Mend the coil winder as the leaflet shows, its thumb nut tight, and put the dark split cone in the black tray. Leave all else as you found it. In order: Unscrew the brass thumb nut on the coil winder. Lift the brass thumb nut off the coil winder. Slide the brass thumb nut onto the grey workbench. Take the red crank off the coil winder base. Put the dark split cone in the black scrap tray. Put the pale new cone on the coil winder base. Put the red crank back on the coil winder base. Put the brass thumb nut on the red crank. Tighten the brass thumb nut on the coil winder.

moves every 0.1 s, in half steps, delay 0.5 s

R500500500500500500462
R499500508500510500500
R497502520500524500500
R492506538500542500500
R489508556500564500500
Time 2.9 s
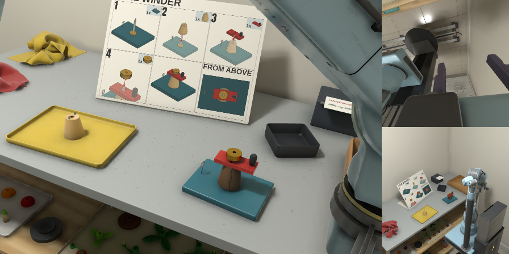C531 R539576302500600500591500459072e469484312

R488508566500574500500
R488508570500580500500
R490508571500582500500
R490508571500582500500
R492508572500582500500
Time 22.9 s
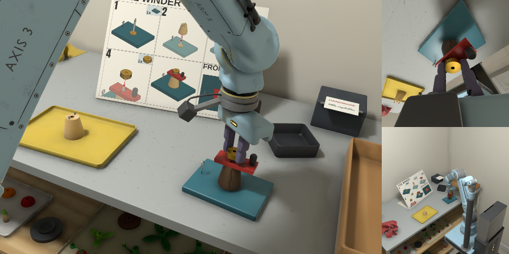C531 R524595388500600500568500427026e477495343

R504498491500388500500
R505498491503390499500
R507498494502390501500
R508498497500404500500
R507498498502428501500
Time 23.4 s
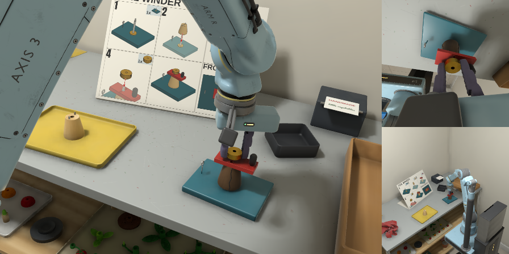C531 R523595385500600500597500522026e482494335

R504498501502458501500
hold
R499498502
R499498502502500501500
hold
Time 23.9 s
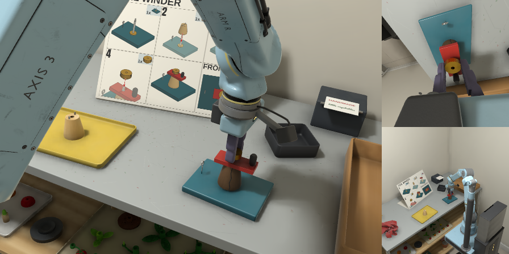C531 R525595382500600500537500593026e488496329

R499498502500500500510
R499498502502500501507
hold
hold
hold
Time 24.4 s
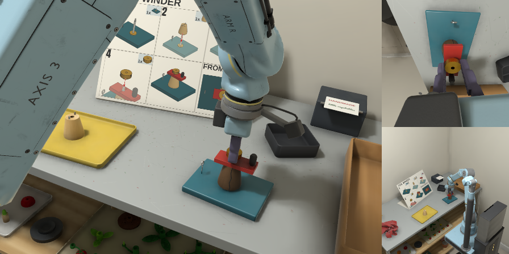C531 R526595382500600500525500597026e489496329

hold
R499498502501502498500
R497496501501514498500
R494490500500534500500
R491484501499564502500e480490501
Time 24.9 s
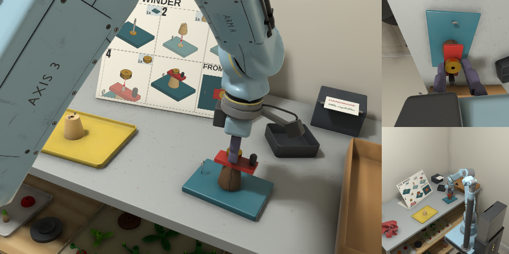C531 R526595382500600500524500597033e489496329

R490480505500590500500
R491484507500604500500
R489488511500606500500
R493494512499608502500
R496498516499606502500
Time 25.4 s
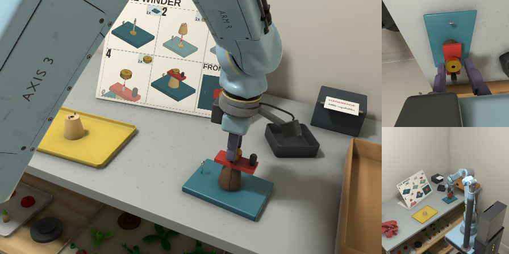C531 R524593382500600500548500588033e486494329

R501500515500604500500
R503500514498608499500
R505500515498610499500
R508502514500610500500
R511502511500612500500
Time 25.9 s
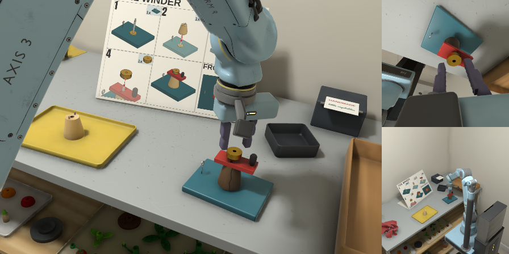C531 R522590385500600500600500506033e479493335

R514502508499612502500
R515500506499616502500
R516500502500616500500
R515500499500618500500
R515500495500614500500
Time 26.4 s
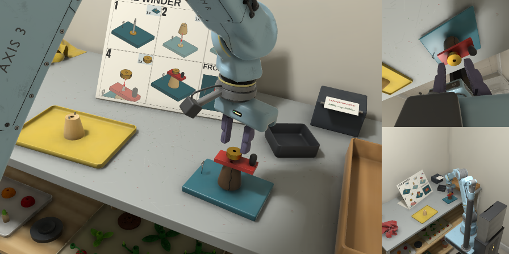C531 R524590389500600500556500417033e475494343

R514500492500616500500e490506520
R512500490500616500500
R511502487500616500500
R506504485500616500500
R502504484500616500500
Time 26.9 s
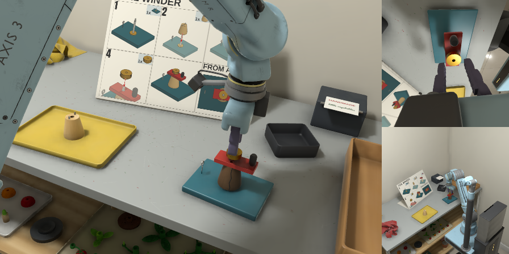C531 R529590389500600500441500419033e471496351

R498510482500614500500
R496518483500612500500
R493520491500590500500
R491516496500562500467
R494510498500530500500
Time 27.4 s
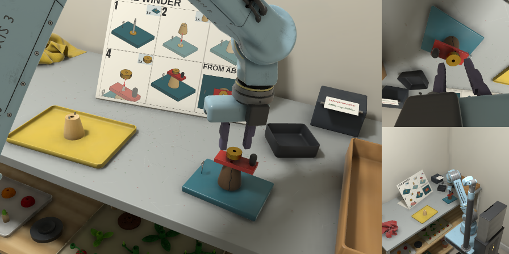C531 R531591385500600500401500517033e467498357

hold
hold
hold
R499504502500500500500
R499504502500498500500
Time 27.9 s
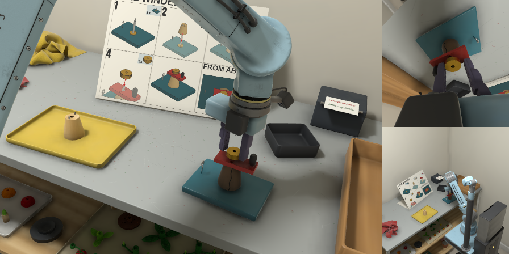C531 R529595383501600500429500570027e462501364

R501504503500478500500
R502504505500454500500
R503504508499424502500
R504504512500396500500
R501504513500384500500
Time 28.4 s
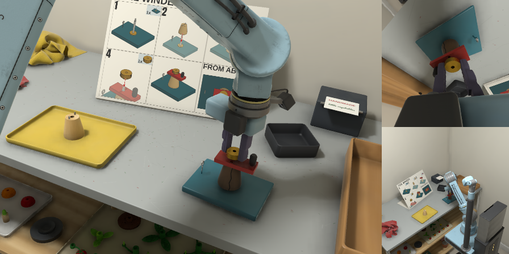C531 R529595383500600500429500570026e462501364

R499504515500382500500
R495504513500382500500
R492504514500380500500
R489504511500380500500
R488504510500382500500
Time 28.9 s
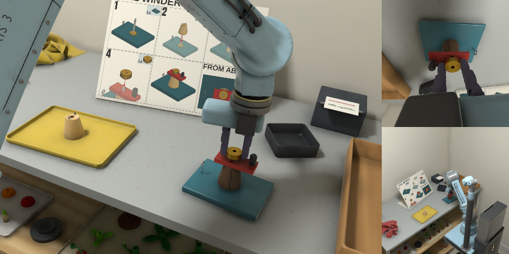C531 R530595385500600500400500504026e467499358

R486504508500382500500
R485504505500382500500
R485502501500380500500
R485502499500380500500
R487502495500382500500
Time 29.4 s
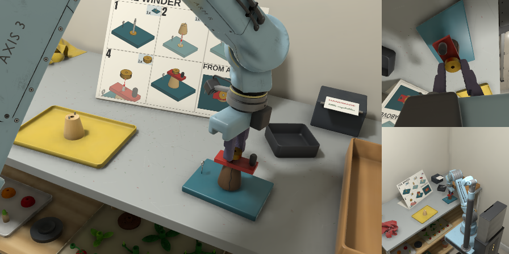C531 R528595388500600500452500412026e473497351

R488502493502380501500
R490502492500384500500e524496466
R493502491500384500500
R495502490502386501500
R497502490502388501500
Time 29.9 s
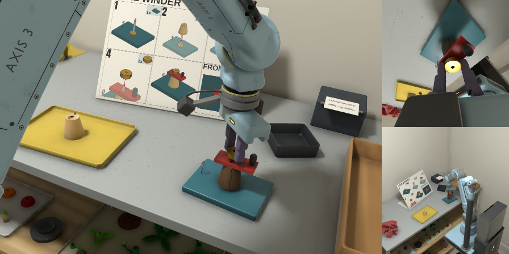C531 R525595388500600500564500424026e477495344

R502502490502386501500
R504502491500386500500
R505502491500386500500
R507502494502388501500
R508500497502398501500
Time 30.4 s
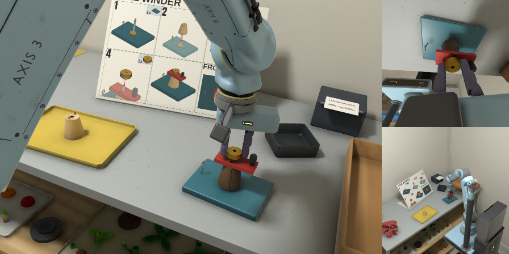C531 R523595385500600500600500508026e482494335

R507500498502422501500
R504500501503450499500
hold
R499500502500494500500
hold
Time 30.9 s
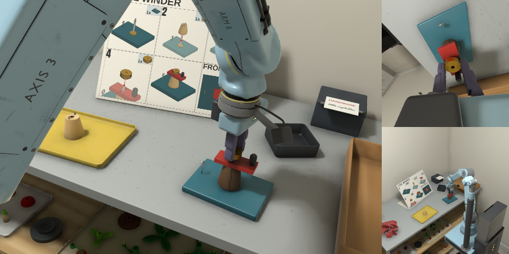C531 R525595382500600500540500592026e489496328

hold
R499500502502498501510
R499500502502498501507
hold
R499500504
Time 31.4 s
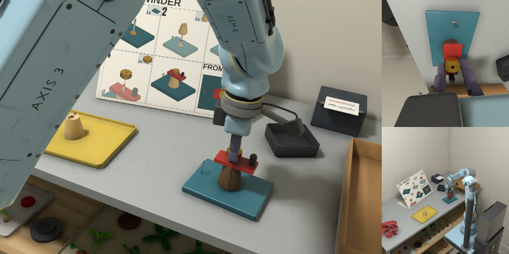C531 R526595382500600500526500597026e490496327

R497498501500510500500
R494492500500528500500
R491486501500556500500
R490482505500586500500
R490484509500604500500
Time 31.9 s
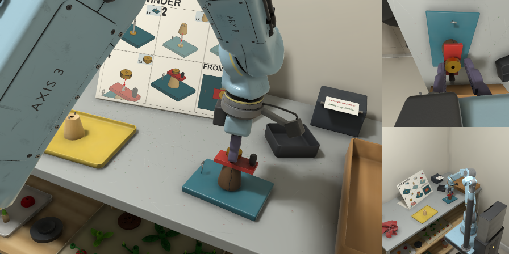C531 R526595382500600500527500596033e490496327

R491490512500608500500
R493496512498604499500
R497498514497606501500
R499500515500606500500
R502500516500610500500
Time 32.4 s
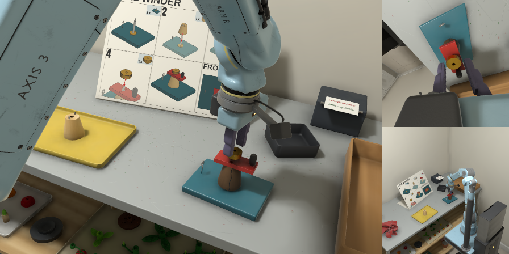C531 R523591383500600500578500563033e484493330

R504500517500610500500
R508502514499608502500e493506523
R511500511499612502500
R514500508500614500500
R515500506498616499500
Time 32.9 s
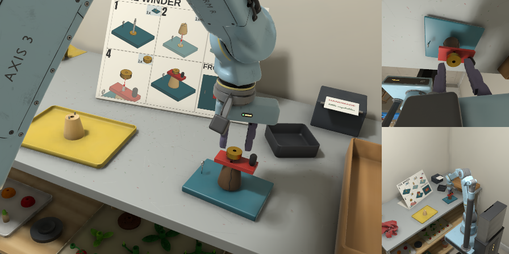C531 R523591387500600500594500467033e478493337

R516500502500614500500
R517502500500616500500
R515502495499616502500
R514500492499616502500
R513498488500618500500
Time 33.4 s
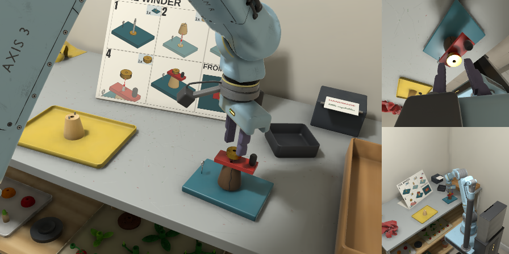C531 R526591390500600500506500400033e475494345

R509500486500618500500
R506504485500616500500
R504506484500614500500e484506520
R499510485500614500500
R496516483500614500500
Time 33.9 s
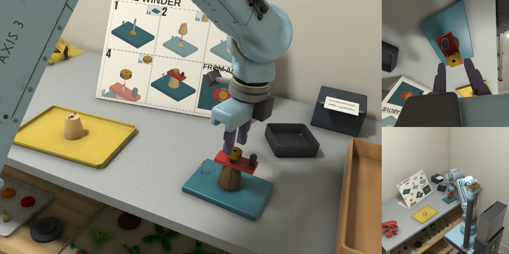C531 R530590388500600500419500441033e471496352

R492518488500592500500
R491516495500564500467
R494510498500534500500
R497506501500512500500
hold
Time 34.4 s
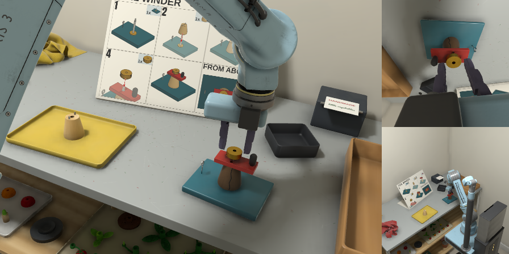C531 R530593384500600500411500545033e466499358

hold
hold
hold
R501502503500482500500
R502502505500458500500
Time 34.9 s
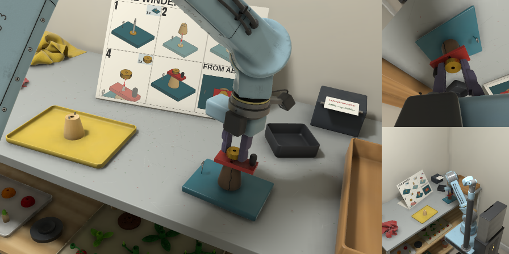C531 R529595383500600500429500571027e464500362

R503502510500426500500
R504502512500398500500
R501502515500384500500
R499502515500382500500
R496502516500380500500
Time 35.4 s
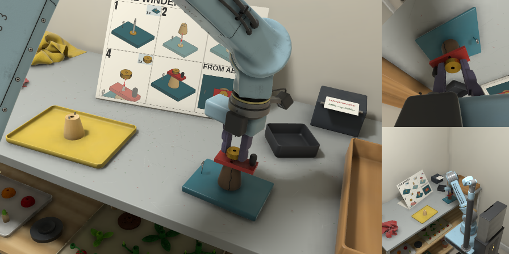C531 R529595383500600500420500560026e465500361

R492502514500382500500
R491502514500382500500
R488502510500382500500
R486502508500382500500
R485502505500380500500
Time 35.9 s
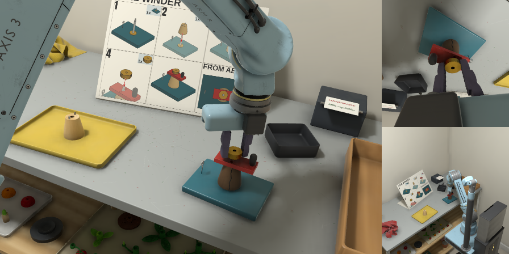C531 R530595387500600500407500462026e471498354

R484502502502380501500e521494467
R485502499502382501500e522494465
R486502497500382500500e518494469
R487502495500382500500
R490500492502384501500
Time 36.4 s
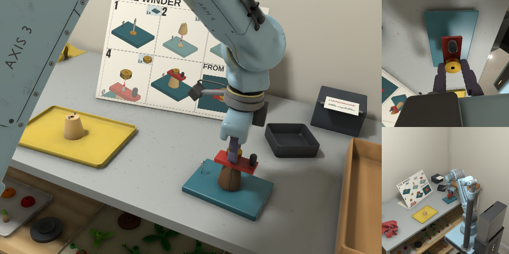C531 R527595389500600500491500400026e476496347

R493500491502384501500
R495500490500386500500
R497500490502388501500
R500500489502388501500
R504500491500388500500
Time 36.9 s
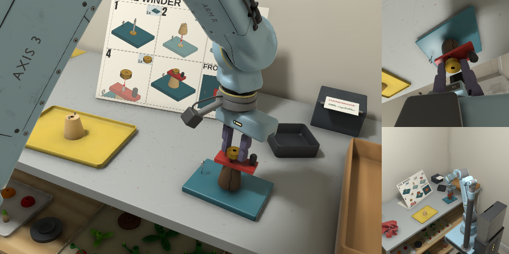C531 R524595387500600500584500446026e481495339

R505498491500390500500
R507496494502394501500
R508494497503404499500
R507494498503424499500
R504496500502448501500
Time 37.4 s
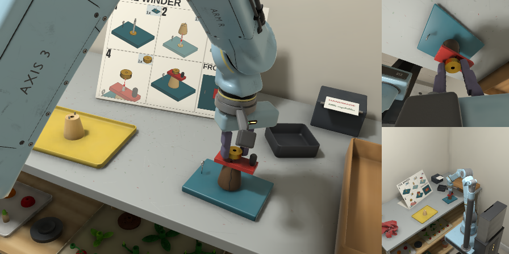C531 R524595384500600499582500557026e486495331

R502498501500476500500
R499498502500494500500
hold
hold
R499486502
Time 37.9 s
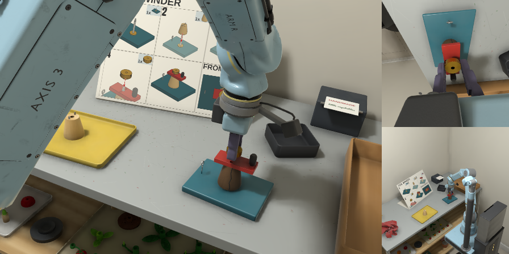C531 R526594382500600500526500597026e491496326

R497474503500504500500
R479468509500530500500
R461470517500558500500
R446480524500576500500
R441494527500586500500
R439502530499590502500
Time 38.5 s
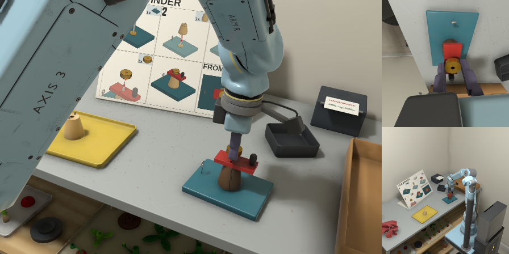C531 R526592383500600500525500597026e489495325

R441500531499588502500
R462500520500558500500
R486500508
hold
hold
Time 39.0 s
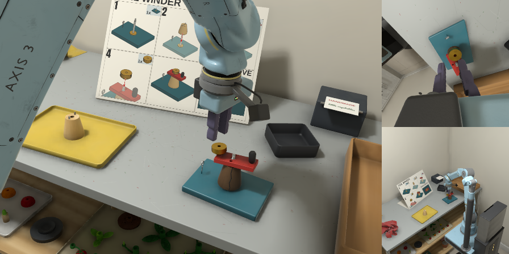C531 R511587389500600500583500556005e478491331

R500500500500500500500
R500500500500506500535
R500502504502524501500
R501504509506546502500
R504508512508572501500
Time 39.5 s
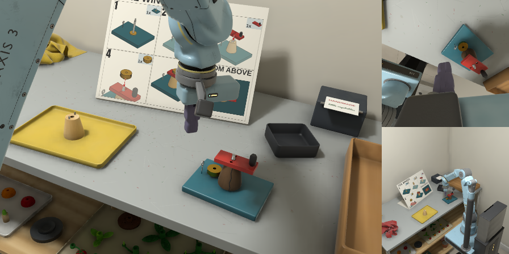C531 R507587392500600500594500533000e474490333

R507510515511592500500
R509510516511598498500
R511510515510594497500
R514508514508594495500
R517508513507592494500
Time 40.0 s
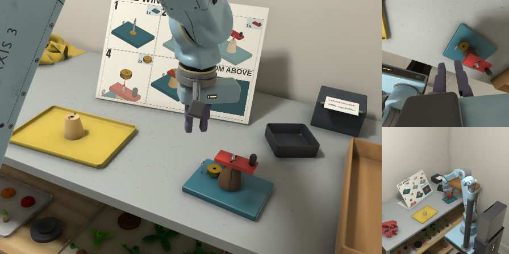C531 R507588393500600503600500508031e473490335

R515508510505590491500
R518510509504590491500
R519510507502590490500
R523510502502592490500
R522514498500596489500
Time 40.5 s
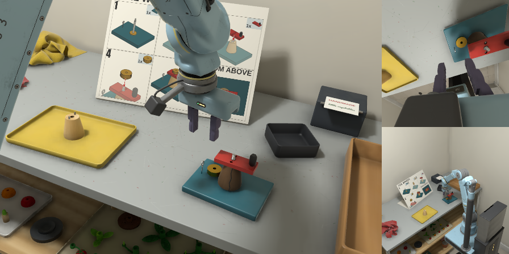C531 R510590397510599509569500427035e468490341

R521520495497586490500e489526551
R519532496498554493500
R515534495500524496500
R506518496500508500500
R501504498500502500500
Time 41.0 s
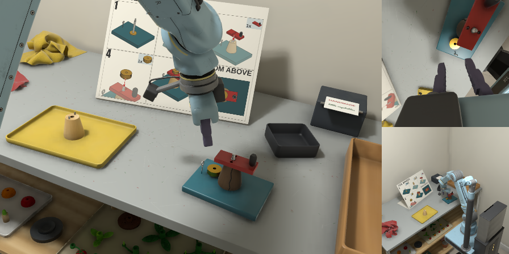C531 R515593399522597497489500401035e461494354

hold
hold
hold
hold
hold
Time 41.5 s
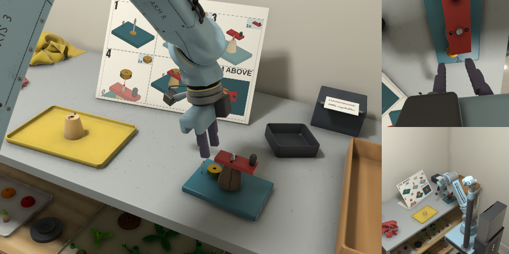C531 R519599398524596488455500411035e461498360

R505514498
R508530495
R511542494
R510544495
R507540492
R505528491
R503514493
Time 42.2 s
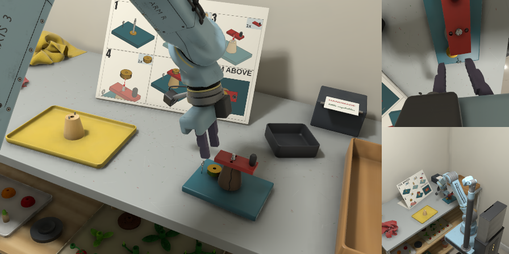C531 R520602397524596488455500411035e463500362

R501506498
hold
R500500500500500500465
hold
hold
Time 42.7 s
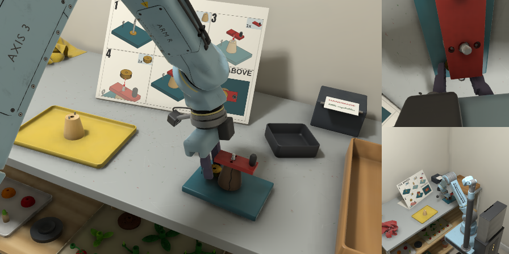C531 R522611395524596488455500411035e466503365

hold
hold
hold
hold
hold
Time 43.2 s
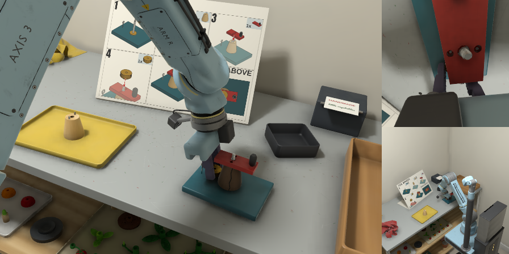C531 R522611395524596488455500411027e466503365

R500490504
R501482513
R514484535
R521494557
R490502565
R447504565
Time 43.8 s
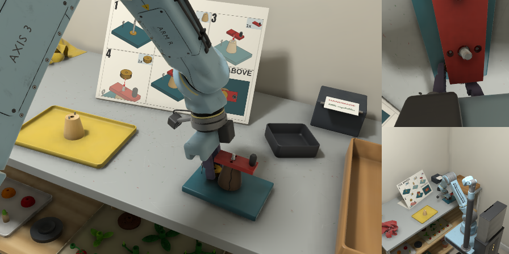C531 R522610396524596488455500411026e466503365

R418512557
R416520545
R446526524
R479526509499500502510
R497518501
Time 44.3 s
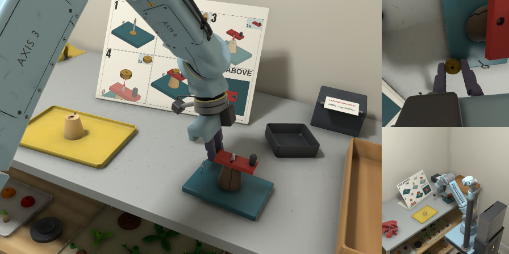C531 R519609410524596488455500411026e463507371

hold
R501500498
hold
hold
hold
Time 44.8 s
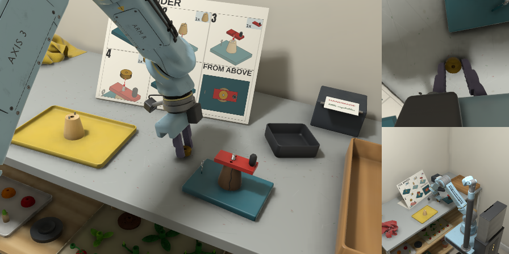C531 R507615416524596487455500411036e457510376

R503488503
R504472506
R502448505
R502428501
R509408486503500503500e503456448
R524406471503500508505e516452435
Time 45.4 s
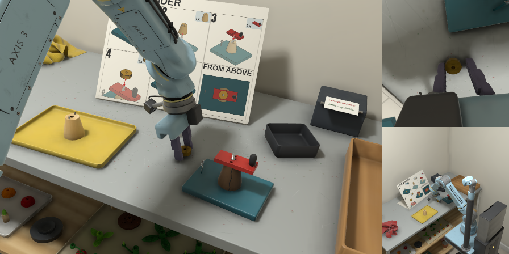C531 R507614416524596488455499411036e457510376

R545432444508500514500
R561468425510498519500
R570488413510498523500
R566496416510500523500
R554500433508500518500
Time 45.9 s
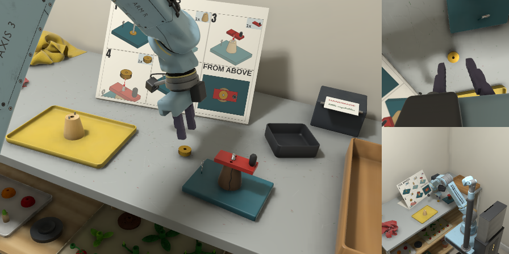C531 R509596415522597489455500411036e457500365

R538500452506500511500
R517500479502500505500
hold
hold
R500500500500500500500
